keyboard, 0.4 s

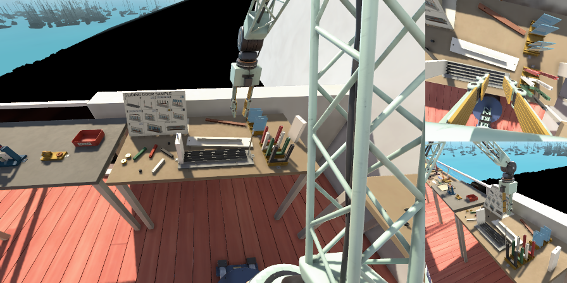R 145 487 740, -1 100 0, 99 1 14, 44. Base. Camera 783, 0 69 72, 100 0 0

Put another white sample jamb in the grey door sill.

> d91 f6 w23 q1
